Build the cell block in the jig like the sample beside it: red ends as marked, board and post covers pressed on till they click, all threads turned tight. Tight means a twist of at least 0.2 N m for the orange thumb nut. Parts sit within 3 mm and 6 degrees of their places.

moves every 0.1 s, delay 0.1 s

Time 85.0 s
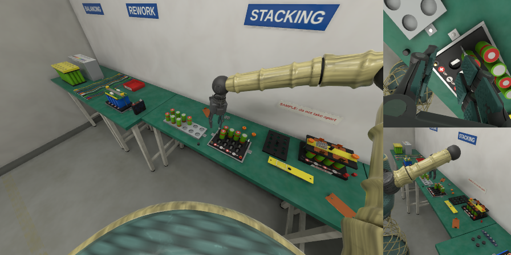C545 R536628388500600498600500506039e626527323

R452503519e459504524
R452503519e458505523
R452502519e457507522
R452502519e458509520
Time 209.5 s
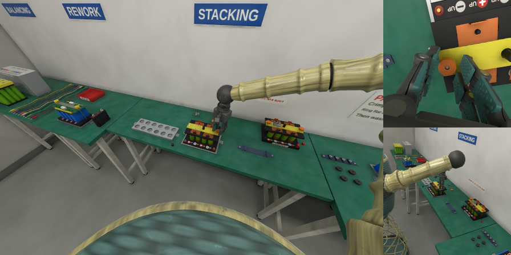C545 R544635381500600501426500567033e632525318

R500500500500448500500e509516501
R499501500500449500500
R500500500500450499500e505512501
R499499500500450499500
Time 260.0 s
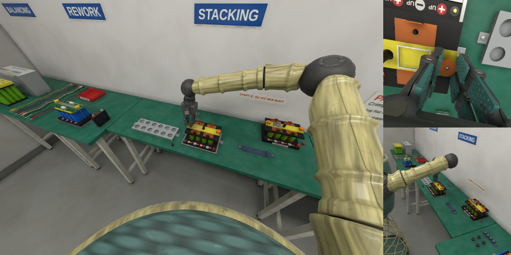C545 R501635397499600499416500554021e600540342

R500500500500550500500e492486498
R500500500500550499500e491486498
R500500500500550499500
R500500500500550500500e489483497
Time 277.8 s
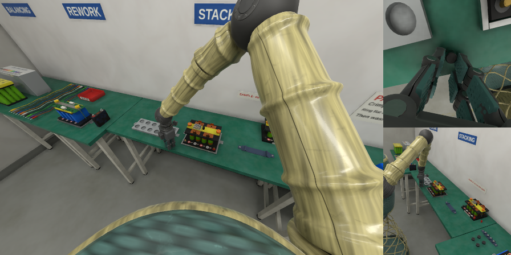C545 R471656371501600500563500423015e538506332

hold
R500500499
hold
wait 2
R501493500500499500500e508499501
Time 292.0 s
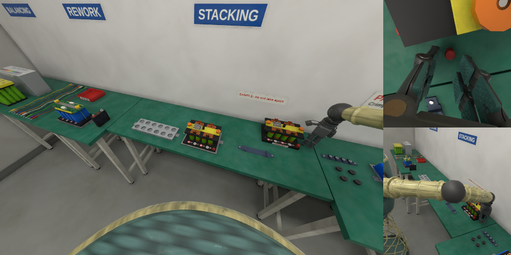C545 R681654369500600500577500563032e678545261

hold
hold
R499499500500500500468
hold
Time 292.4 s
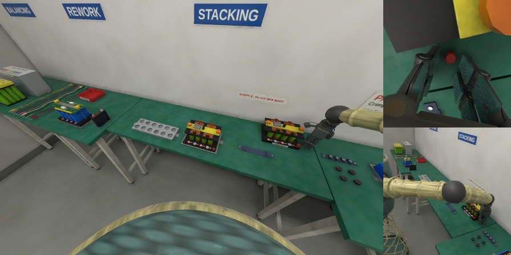C545 R681657369500600500577500563032e678545262

hold
hold
hold
hold
R500491500
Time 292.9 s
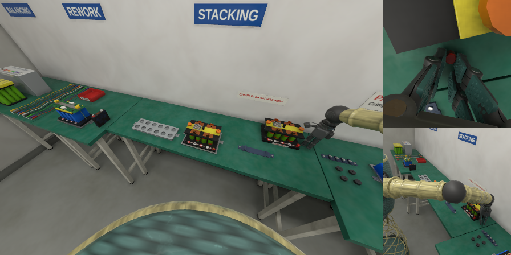C545 R681657369500600500577500563015e678545262

R500480499e501495493
R499465499e502493487
R498454499e501489486
R496448500500501500500e499484488
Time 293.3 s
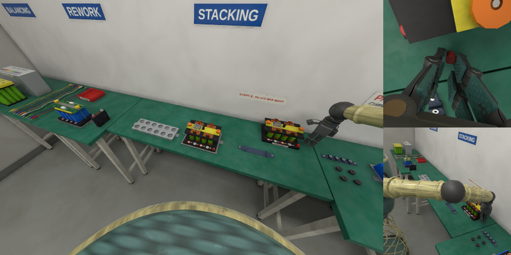C545 R681651369500600500577500563015e678543258

R490451499499502500500e498484490
R475465498499505500500e497486494
R460482496499508500500e496487498
R450494495500510500500e495487501
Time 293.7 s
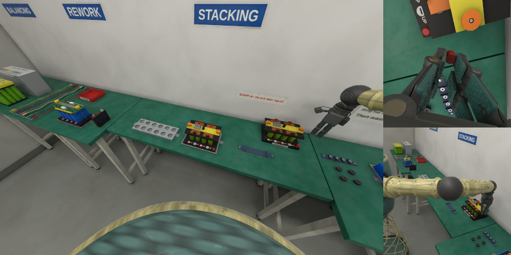C545 R678631369500600500579500561015e678537254

R446498495500511500500e495488504
R445501494500511500500e494488507
R445501495500511501500e492487510
R445502495500511501500e491487512
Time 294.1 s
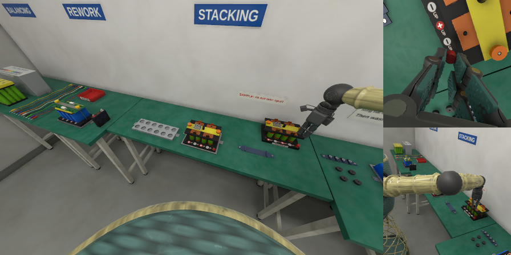C545 R654628367501600500589499547015e675531255

R444502494500511501500e489486515
R444501494500511501500e488484516
R445501495500511501500e486484519
R445501495500511501500e484483521
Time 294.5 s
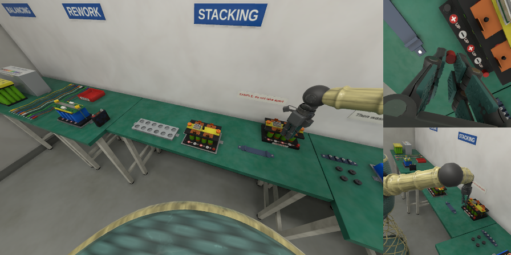C545 R633628365501600500594499533015e670524261

R444502495500511501500e482483524
R444501495500511501500e480483525
R445501495500512501500e477483526
R445501495500512501500e475482527
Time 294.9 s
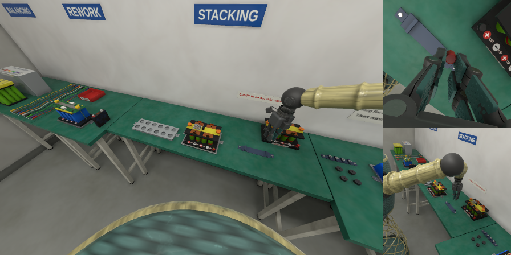C545 R606629362500600500599499514015e662516272

R445501495500511501500e472482529
R444501494500511501500e469483530
R444501495500511501500e468484530
R444501495500511501500e465485530
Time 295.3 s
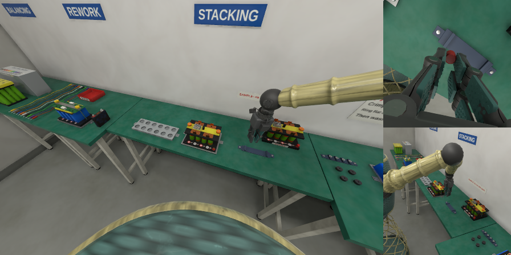C545 R582629360500600500600500497015e650508285

R444501495500511501500e462485529
R445502494500511500500e460486529
R445502495500511501500e458487528
R446504495500511501500e457488527
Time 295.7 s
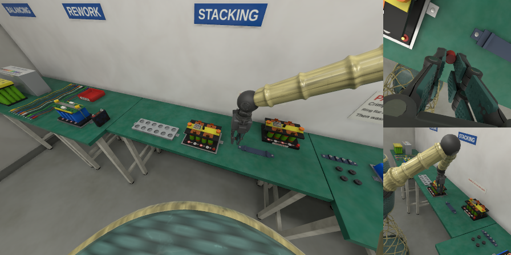C545 R558630358501600500598499480015e633500298

R450508495500510501500e457492527
R464519497500507501500e466500525
R479528499501504501500e476508523
R491526500
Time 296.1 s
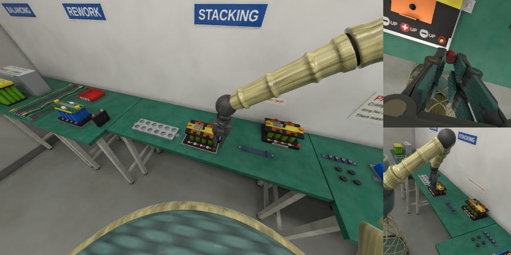C545 R538634356501600500594499466015e615497310

R498517500
R500507500
R500502500500500500500
hold
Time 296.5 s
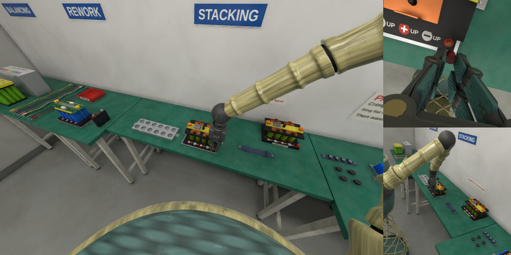C545 R536642356500600500593500464015e610500315

hold
hold
hold
R499504503
R499509506
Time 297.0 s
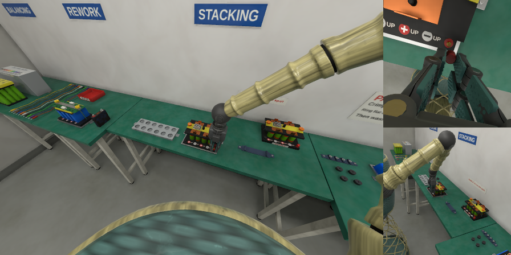C545 R536642356500600500593500464015e610500315

R499512506
R499511505500500501500
R499510502e501509506
R500509501
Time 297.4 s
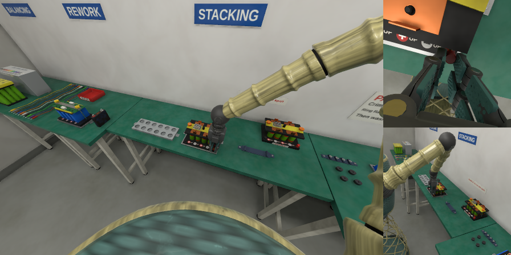C545 R535646358500600500593500464015e608503318

R500508501
R499507500
hold
R500504500
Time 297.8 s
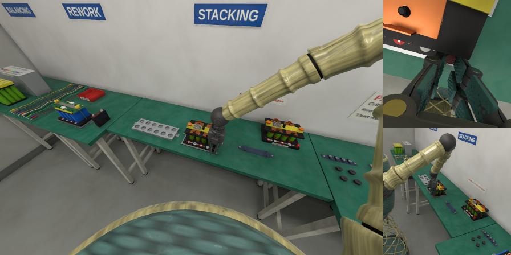C545 R535650359499600500593501464015e608504320

R500501500
hold
hold
hold
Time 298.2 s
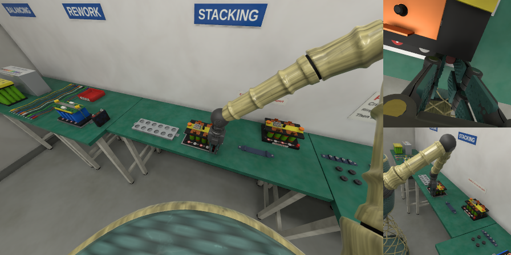C545 R535651358499600500593501464015e608505321

R500503500
R500507500
R499509500
R499510500
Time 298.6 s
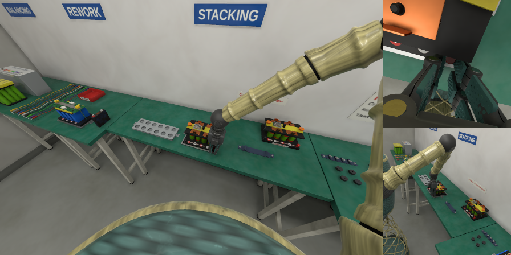C545 R535652358499600500593501464015e607505321

R499511501
R499510501
R499507501e505509504
R499505500e506507502
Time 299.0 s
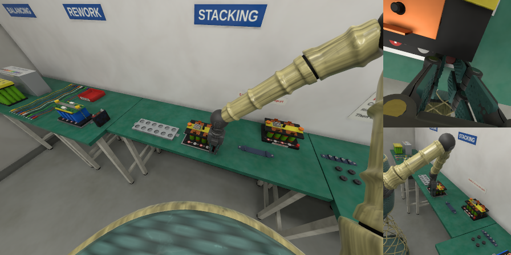C545 R535652359500600501593500464014e606504322

R500502500e505505501
R499500500
hold
hold
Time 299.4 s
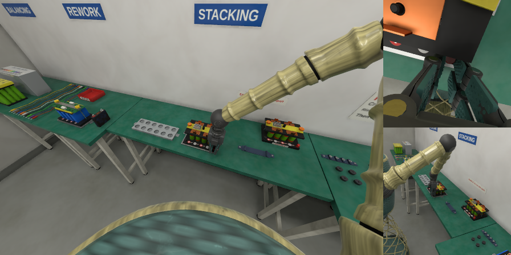C545 R535652358500600500593501464015e607505321

R499500500500500500512
hold
hold
hold
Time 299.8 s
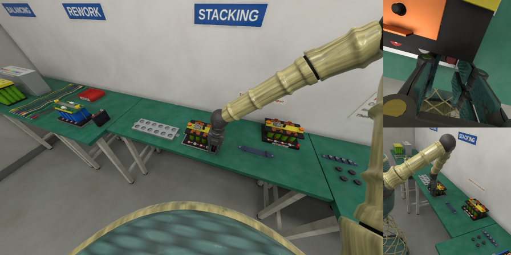C545 R535652358500600500593500464027e607505321

R500495500
R500488500
R500475500e510490487
R500461500e515485479
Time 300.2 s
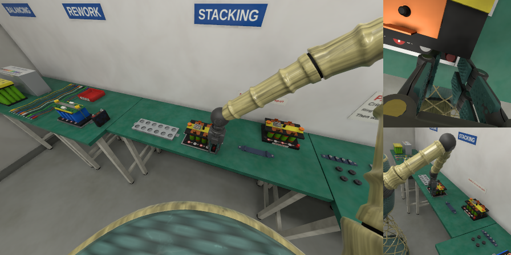C545 R535650358500600500593500464027e608504320

R500453501500497500500e517483475
R501452503500493500500e518486476
R503461510499486500500e520496484
R506476518499476500500e520509495
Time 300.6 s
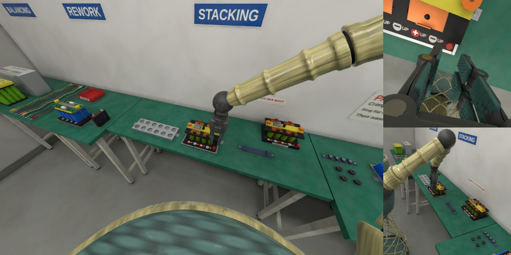C545 R536628360499600501596501471027e615497310

R509490523499468500500e519519504
R509498524500466499500e516523508
R508501524501467499515e514523509
R508502523500466500500e512522509
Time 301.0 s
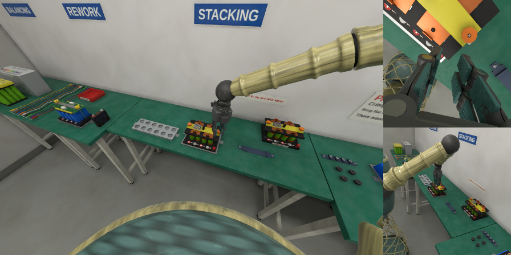C545 R539624369500600500598500518027e623503309

R508503523500467500500e510521509
R508505522500468500500e508521509
R506508517500475499500e505518508
R503510510501486500500
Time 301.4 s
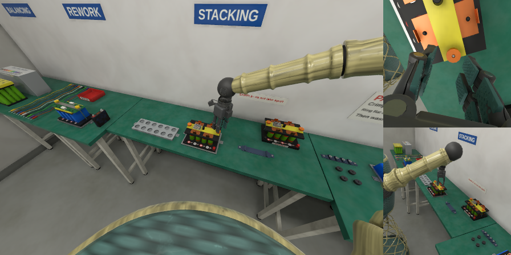C545 R543626379500600499578501562042e628513313

R501509504501495500500
hold
hold
R499499499500500500500
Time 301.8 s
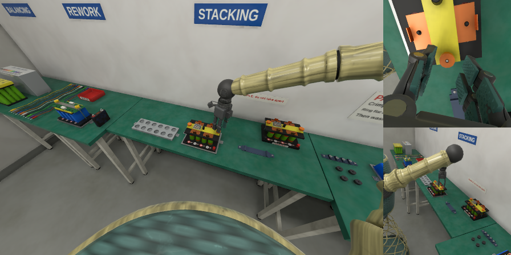C545 R544628381500600500573500568042e628517315

hold
R500502500500498500500
R500505500500495500500
R500509500500494500500
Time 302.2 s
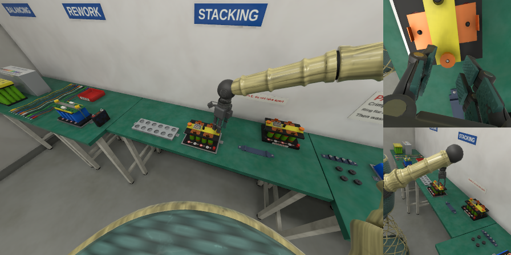C545 R544629381500600500572500570042e628517315

R500514500500495500500
R499514500500497500500
R499510500
R500505500
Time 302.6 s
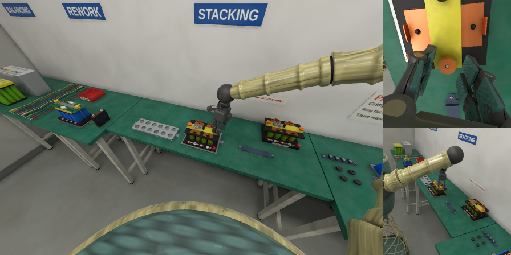C545 R544634381500600500567500574042e628519317

hold
hold
R499500500500500500460
R499500500500500500460
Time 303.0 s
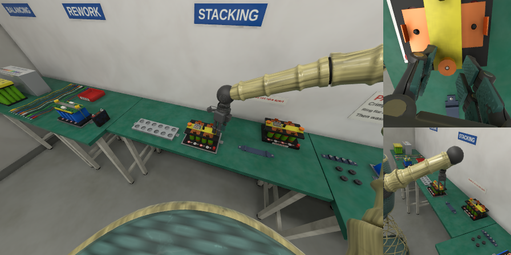C545 R544635381500600500567500574042e628520318

R500500500500500500460
hold
hold
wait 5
R500501499e502503501
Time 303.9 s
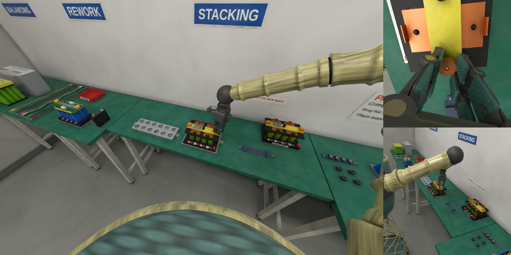C545 R544635381500600500567500574021e628520318

Re502503501
hold
hold
R500501499500521500500
R500501499500543500500e489486499
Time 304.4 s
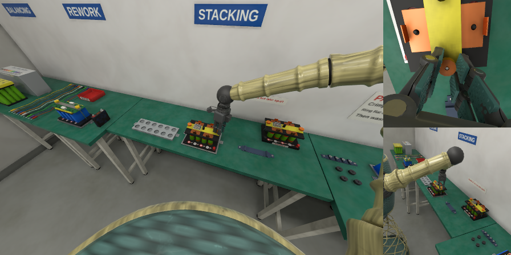C545 R544636381500600500567500574021e629521318

R500501499500551500500e487484499
R500501499500552500500e485482499
R500501499500552500500e482481499
R500501499500550500500e481481499
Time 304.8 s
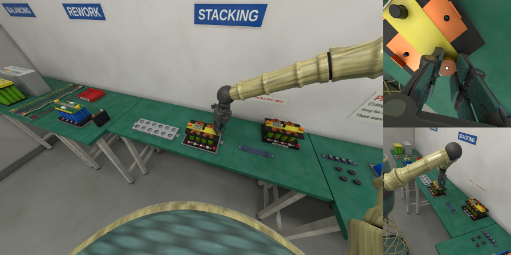C545 R544636381499600500597501524021e623514317

R500501499500538499500
R500501499500525499500e489490500
R500501499500520500500
R500501499499519500500
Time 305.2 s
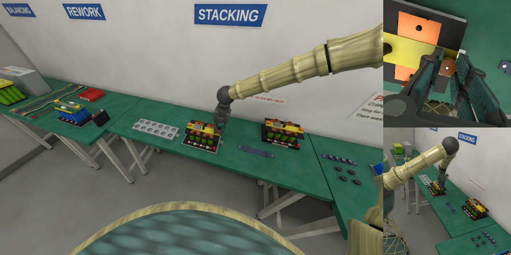C545 R544636381500600500591500459021e617507317

R500500500500494500500e503503500
hold
hold
hold
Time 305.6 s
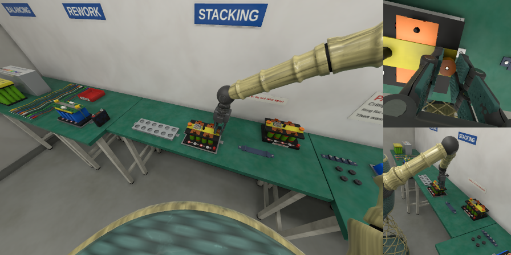C545 R544635381500600501590500456021e617507317

hold
R500500500500499500518
hold
hold
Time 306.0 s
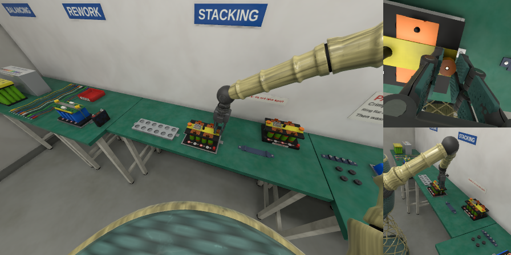C545 R544636381500600500590500457021e617507317

hold
R500496500
R500488500
R498477497
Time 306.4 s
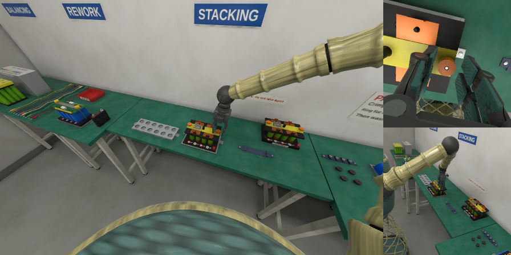C545 R544635381500600500591500458039e617507316

R496464492e505483483
R494456485500500500540e507479478
R492456476500500500540e506477475
R490460471500500500540e504477475
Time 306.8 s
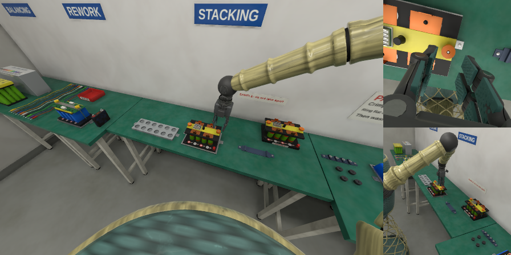C545 R543623379500600501591501458039e619500309

R490466473499500500540e503481478
R492473479499500500531e502486483
R495483486e501491489
R497491492e500495494
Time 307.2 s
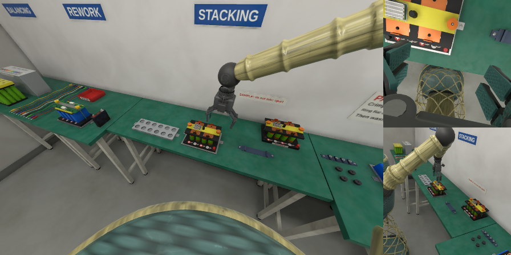C545 R539606367500600501591501458112e621491299

R498497497e500499499
Re500501500
hold
hold
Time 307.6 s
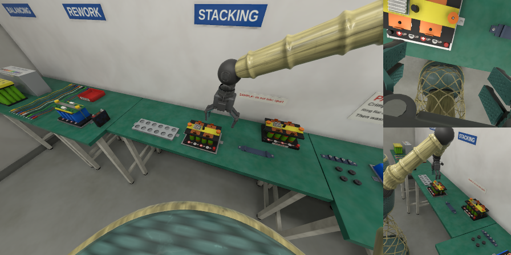C545 R538603364500600501591500458111e621490297

hold
hold
hold
hold
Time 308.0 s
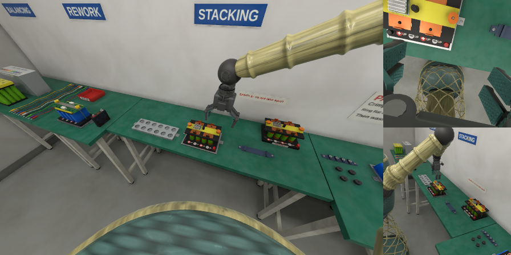C545 R538603364500600501591501458111e621490297

hold
hold
hold
hold
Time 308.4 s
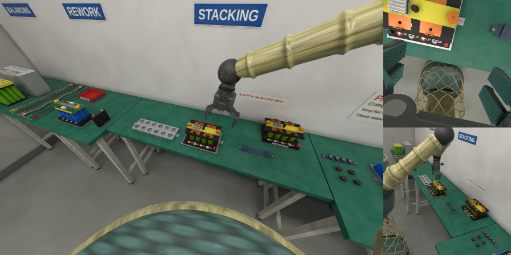C545 R538603364500600500591501458111e621490297

done
